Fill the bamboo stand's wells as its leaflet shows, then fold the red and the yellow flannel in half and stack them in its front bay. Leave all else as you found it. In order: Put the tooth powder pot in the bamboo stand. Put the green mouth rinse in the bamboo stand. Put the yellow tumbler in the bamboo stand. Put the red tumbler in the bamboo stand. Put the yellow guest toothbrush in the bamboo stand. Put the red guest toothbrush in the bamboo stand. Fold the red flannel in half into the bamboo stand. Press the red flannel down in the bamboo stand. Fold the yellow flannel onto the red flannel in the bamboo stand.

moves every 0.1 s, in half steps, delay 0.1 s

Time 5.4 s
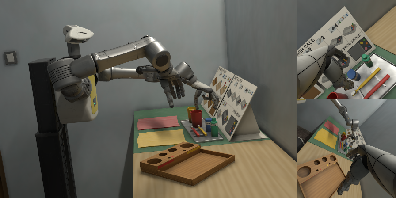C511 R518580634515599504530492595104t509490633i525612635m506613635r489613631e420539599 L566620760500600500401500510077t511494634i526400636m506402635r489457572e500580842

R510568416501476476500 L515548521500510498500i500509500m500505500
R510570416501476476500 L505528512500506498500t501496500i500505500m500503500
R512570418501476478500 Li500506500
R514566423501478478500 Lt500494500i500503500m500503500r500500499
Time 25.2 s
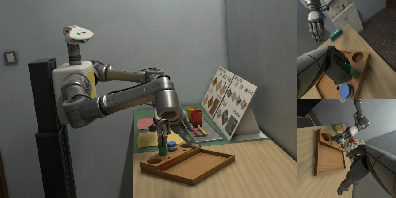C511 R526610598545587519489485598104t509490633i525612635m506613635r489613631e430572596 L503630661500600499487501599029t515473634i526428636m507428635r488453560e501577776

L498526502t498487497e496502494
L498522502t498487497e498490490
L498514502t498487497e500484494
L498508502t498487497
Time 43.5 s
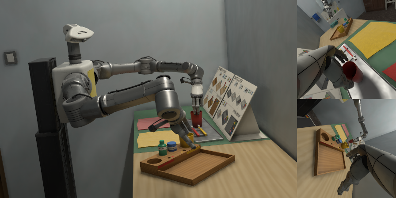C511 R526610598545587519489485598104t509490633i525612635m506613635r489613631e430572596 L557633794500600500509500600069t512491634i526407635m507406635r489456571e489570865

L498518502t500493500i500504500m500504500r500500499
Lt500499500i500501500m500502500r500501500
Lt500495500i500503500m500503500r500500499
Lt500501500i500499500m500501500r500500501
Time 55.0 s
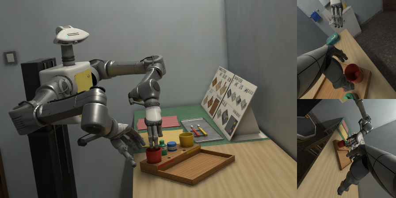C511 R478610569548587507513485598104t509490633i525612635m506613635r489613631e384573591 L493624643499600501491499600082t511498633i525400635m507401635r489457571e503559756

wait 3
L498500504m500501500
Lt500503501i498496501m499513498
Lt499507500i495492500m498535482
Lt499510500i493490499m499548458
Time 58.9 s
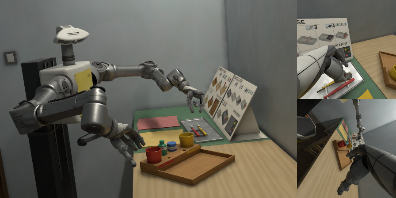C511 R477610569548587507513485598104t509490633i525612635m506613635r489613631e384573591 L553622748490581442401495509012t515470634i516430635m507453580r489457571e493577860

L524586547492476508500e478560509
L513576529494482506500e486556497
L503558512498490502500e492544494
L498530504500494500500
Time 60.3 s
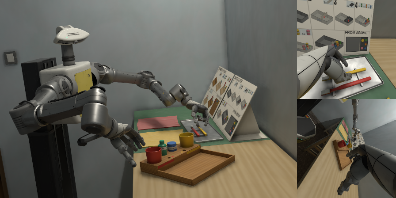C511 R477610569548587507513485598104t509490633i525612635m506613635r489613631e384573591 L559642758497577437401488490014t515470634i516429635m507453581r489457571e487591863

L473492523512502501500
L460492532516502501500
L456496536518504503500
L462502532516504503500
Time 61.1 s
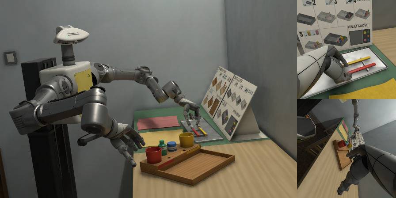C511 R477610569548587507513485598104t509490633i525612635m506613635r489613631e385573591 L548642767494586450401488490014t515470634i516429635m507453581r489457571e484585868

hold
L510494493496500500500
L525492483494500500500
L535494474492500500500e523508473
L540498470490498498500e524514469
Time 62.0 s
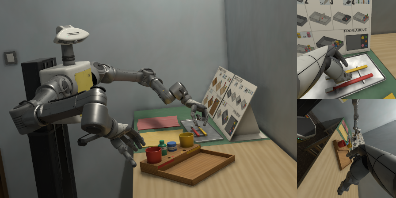C511 R478610569548587507513485598104t509490633i525612635m506613635r489613631e384573591 L558642759495583444401488491014t515470634i516429635m507453581r489457571e489588862

L498498502498500500500
hold
hold
L500510502t501497500i500501500
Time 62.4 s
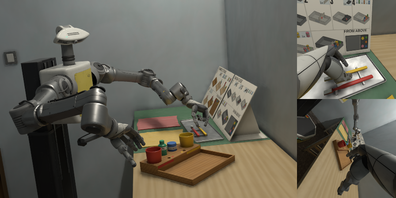C511 R477610569548587507513485598104t509490633i525612635m506613635r489613631e384573591 L559642758495582443401488491014t515470634i516429635m507453581r489457571e489588861

L500522502t500499500
L500530502t500494499i500504499m500500499r500500499
L500530502t500499500i499500500r500500499
L498524502i500499500r499500500
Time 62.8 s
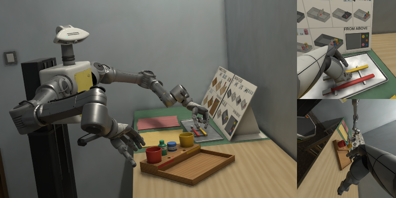C511 R477610569548587507513485598104t509490633i525612635m506613635r489613631e384573591 L559646758495582443401488491011t515468634i517430635m507453580r489457571e489591861

L498514502t500494499i501505499m500500499r500500499
Lt500500501i500500501m500500501r500500501
Lt500499500i500499500
Lt500495498i500505499m500500499r500500499
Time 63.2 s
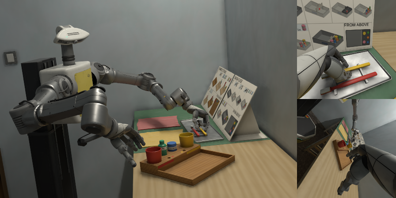C511 R478610569548587507513485598104t509490633i525612635m506613635r489613631e384573591 L559650758495582443401488491005t516464634i517433635m507453579r489457571e488594860

Lt500501500i500501500m499500500r500500501
Lt500499500i499499500m499500500r500500501
Lt500499501i500500501m500500501r500500501
Li500503501
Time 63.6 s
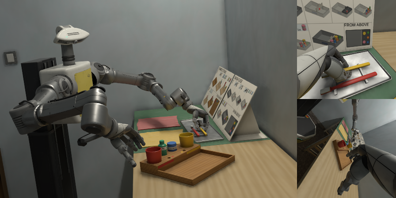C511 R477610569548587507513485598104t509490633i525612635m506613635r489613631e384573591 L559650758495582443401488491005t516464634i517433635m506453580r489457572e488594860

Lt500496500
Lt500496500i500505500
Li500503499
Lt500496499i501508498m500500499r500500499
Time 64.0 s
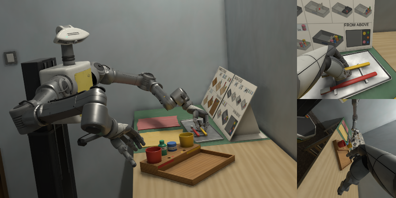C511 R477610569548587507513485598104t509490633i525612635m506613635r489613631e384573591 L559650758495582443401488491002t517461634i517435636m507453580r489457572e488594860

Lt501489496i502514495m500500497r500500497
L498496502t501484493i503518493
L498478500t501483494m500500496r500500497
L498454498502502498500t502483494i503517494m500500497r500500497
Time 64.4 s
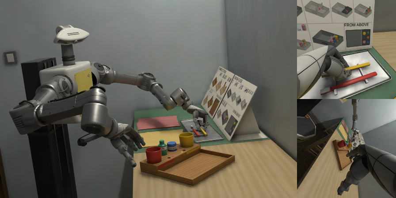C511 R478610569548587507513485598104t509490633i525612635m506613635r489613631e384573591 L559650758495582443401488491000t517461634i517438635m507453578r489456569e488594860

L494432490508506492500t502483494m500500497r500500497e520452495
L491420480517512489500t502483494m500500497r500500497e527444489
L486416463523518485500t502483494m500500497r500499497e533448476
L480424449525520481500t502483494m500500497r500499497e538458462
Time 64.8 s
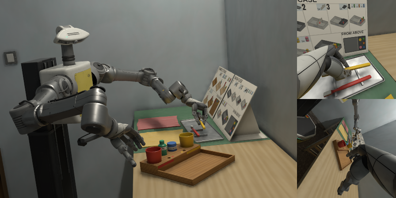C511 R477610569548587507513485598104t509490633i525612635m506613635r489613631e384573591 L558638756497585448400493494000t517460634i517438636m507453574r489456566e491585860

L477432441525520479500t502483494m500500497r500499497e540460454
L475440439527522481500t502483494m500500497r500499497
L473448435527522481500t502483494m500500497
L473454433525522481500t502483494m500499497r500499498
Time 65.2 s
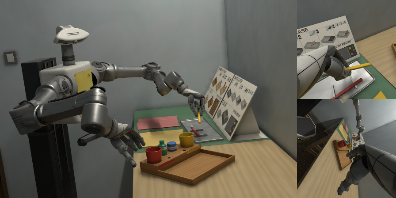C511 R478610569548587507513485598104t509490633i525612635m506613635r489613631e384573591 L555625746503593463400506507000t517460634i517438636m507452571r489455563e499577851

L473458433525520479500t502483494r500499499
L471462433527520479500t502483494e538466422
L471466431527522481500t502483494r500499500
L471468431525522481500t502483494
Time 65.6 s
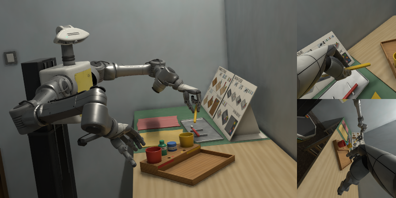C511 R478610569548587507513485598104t509490633i525612635m506613635r489613631e384573591 L550616733512597480404517524000t517460634i517438636m507451568r489454560e507571836

L471470431525520479500t502483494
L471474433525520479500t502483494
L469478430527522481500t502483494e518466413
L469482430527522481500t502483494e512462411
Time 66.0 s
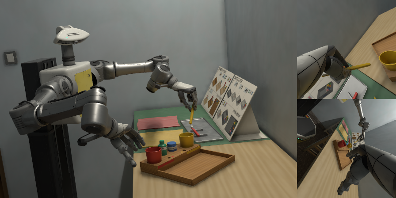C511 R478610569548587507513485598104t509490633i525612635m506613635r489613631e384573591 L544610718525597496413524542000t517460634i517438636m507451568r489453560e512565819

L469482430525520479500t502483494
L469486430525520479500t502483494
L471488433525520481500t502483494
L471494435525522481500t502483494e492474410
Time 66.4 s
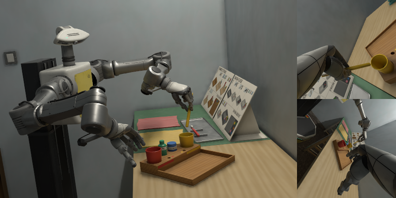C511 R478610569548587507513485598104t509490633i525612635m506613635r489613631e384573591 L538606702541591511426526562000t517460634i517438636m507451568r489453560e514558800

L471496435525522479500t502483494
L471500435525522479500t502483494
L471506436525520481500t502483494
L471510438525520481500t502483494e480488421
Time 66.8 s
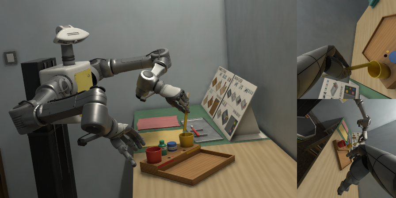C511 R477610569548587507513485598104t509490633i525612635m506613635r489613631e384572591 L533605687556580520440522577000t517460634i517438636m507451568r489453560e512553782

L471518440525522479500t502483494e476492421
L473524443523522479500t502483494e474502423
L476538449523522481500t502483494e475510433
L480548457523520483500t502483494
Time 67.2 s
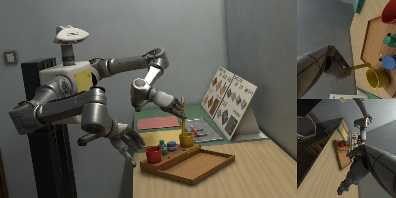C511 R477610569548587507513485598104t509490633i525612635m506613635r489613631e384572591 L528609674570567525456514588000t517460634i517438636m507451568r489453560e507551766

L485554473519516485500t502483494
L491548488512510491500t502483494
L494530498506506496500t502483494
Lt502483494
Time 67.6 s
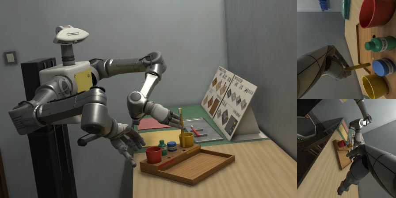C511 R478610568548587507513485598104t509490633i525612635m506613635r489613631e384572591 L525619667580555525467505594000t517460634i517438636m507451568r489453560e503556756

Lt502483494
L498498502498500500500t502483494
Lt502483494
L500498502t502483494
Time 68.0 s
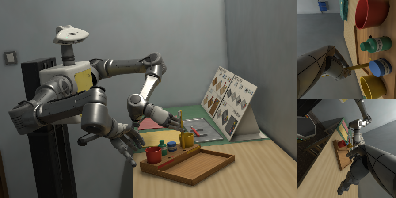C511 R477610569548587507513485598104t509490633i525612635m506613635r489613631e384572591 L525620667580555525468505595000t517460634i517438636m507451568r489453560e503557756

Lt502483494
Lt502483494
L498496504t502483494
Lt502483494
Lt502483494
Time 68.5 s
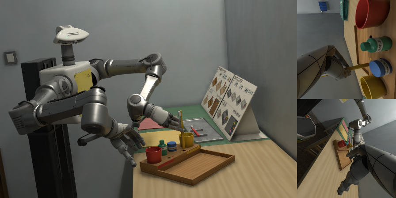C511 R478610569548587507513485598104t509490633i525612635m506613635r489613631e384572591 L525620667580555524468505595000t517460634i517438636m507451568r489453560e503557756

Lt502483494
Lt502483494
hold
L500498504
L500500506500500498500
L500502506
L498504504
L498506502
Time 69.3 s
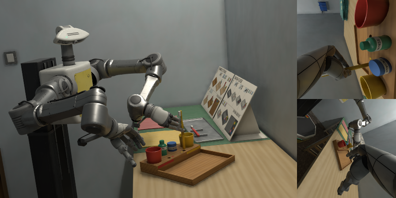C511 R478610569548587507513485598104t509490633i525612635m506613635r489613631e384572591 L525621668581554524468505595000t517460634i517438636m507451568r489453560e503557756

L498506502
L498508502
L498508504
L498506504
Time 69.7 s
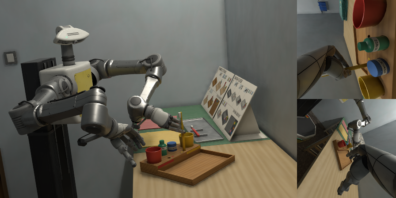C511 R478610569548587507513485598104t509490633i525612635m506613635r489613631e384572591 L525622668581554525468505595000t517460634i517438636m507451568r489453560e503558756

hold
hold
L500498502
hold
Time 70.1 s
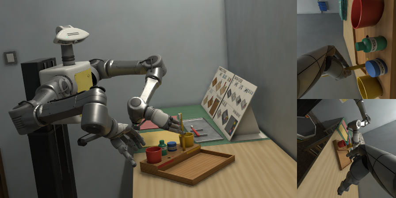C511 R478610569548587507513485598104t509490633i525612635m506613635r489613631e384572591 L525623668581554525468505595000t517460634i517438636m507451568r489453560e503559756

L498504502e498500496
L498512502e496504492
L498520502
L498524502
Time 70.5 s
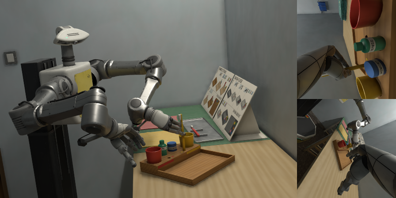C511 R478610569548587507513485598104t509490633i525612635m506613635r489613631e384573591 L525624668581554524468505595000t517460634i517438636m507451568r489453560e503559755

L498526504
L500520502
L498512502
hold
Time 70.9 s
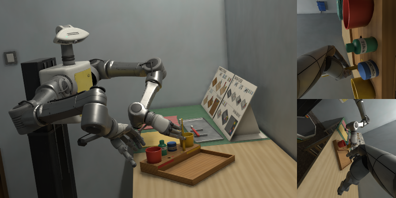C511 R478610569548587507513485598104t509490633i525612635m506613635r489613631e384572591 L526630668581554525468505595000t517460634i517438636m507451568r489453560e503563755

L498498504
hold
hold
L500498502t501491497i501509497
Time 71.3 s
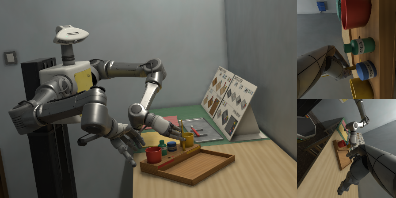C511 R478610569548587507513485598104t509490633i525612635m506613635r489613631e384572591 L525631668581554525468505595000t517460634i517438636m507451568r489453560e502564755

Lt500501500i500501500
Li500499500
hold
Lt500500499i500499500
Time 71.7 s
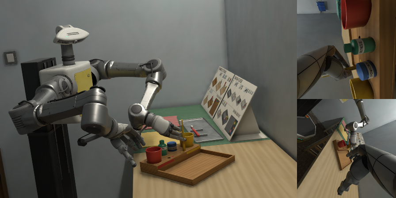C511 R478610569548587507513485598104t509490633i525612635m506613635r489613631e384572591 L526631668581554525468505595002t517462634i517437636m507451568r489453560e502564755

Lt500501500i500499500
Lt499505500i499495500m500500501
Lt498509500i499492499m500500502r500502505
Lt499507500i499494499m500501507r500503507
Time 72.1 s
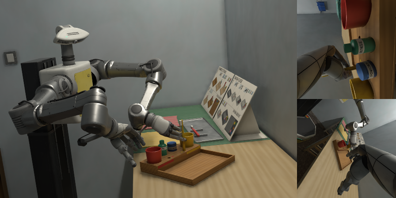C511 R478610569548587507513485598104t509490633i525612635m506613635r489613631e384572591 L526631668581554525468505595003t516463634i517435636m507451568r489453560e502564755

Lm500501505r500503507
Lm500501508r500501506
Lr500500504
L488490499m499500506r500500503
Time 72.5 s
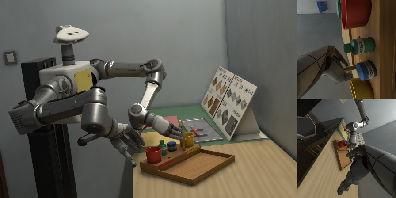C511 R478610569548587507513485598104t509490633i525612635m506613635r489613631e384572591 L526631668581554525468505595014t515470634i516428635m507453574r489457568e502564755

L468478492m499500502
L448466489498498502500m500500502e487484477
Re506508500 L438458491494496504500m500500501e487482475
L444458503486490507500e496490492
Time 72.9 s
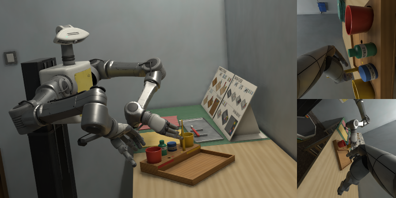C511 R478610569548587507513485598104t509490633i525612635m506613635r489613631e384572591 L522628666580554524468505595014t515470634i516428635m506453579r489457571e501562753

L461464524479484511500e506500510
L480474545475480515500
L495484560473478515500
L507494570471478515500
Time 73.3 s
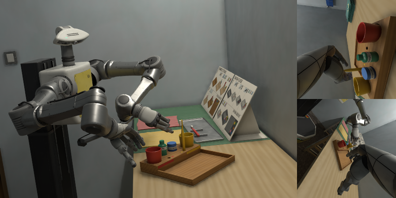C511 R477610569548587507513485598104t509490633i525612635m506613635r489613631e384573591 L511620670573564524458515589014t515470634i516428635m507453580r489457571e503561755

L514500575473478517500e529530567
L522504579473478517500e528528579
L526506581473478515500e526530587
L530512584473478515500e522534591
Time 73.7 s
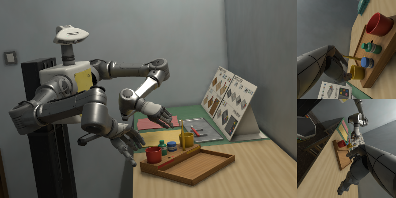C511 R478610569548587507513485598104t509490633i525612635m506613635r489613631e384572591 L512620682563575520444525579014t515470634i516428635m507453580r489457571e509566771

L532510586473478517500e515532593
L534512586473478517500e511532601
L536514588473478517500e505534606
L536516586473478515500e499534608
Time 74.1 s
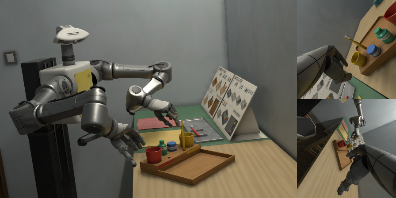C511 R478610569548587507513485598104t509490633i525612635m506613635r489613631e384573591 L520623702549587511428533561014t515470634i516428635m507453580r489457571e513573792

L538516588473478515500e491530606
L538518588473480515500e484526611
L540520588473480515500e477526609
L542520588471478515500e471520609
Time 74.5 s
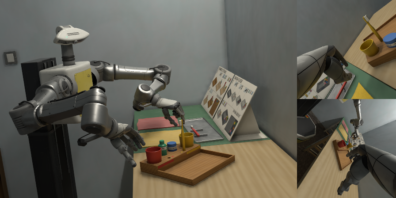C511 R478610569548587507513485598104t509490633i525612635m506613635r489613631e384573591 L526627717539592501417534545014t515470634i516428635m507453580r489457571e512579816

L542520588471478517500
L540522588473480517500
L540524588473480515500
L542524586471480515500e452508588
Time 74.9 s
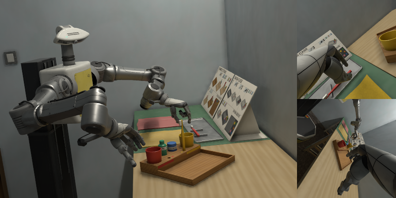C511 R477610569548587507513485598104t509490633i525612635m506613635r489613631e384573591 L536632737527595486407529522014t515470634i516428635m507453580r489457571e504583839

L540526584471478515500e452502580
L536526578473480515500
L535528572473480515500
L527524557475482513500
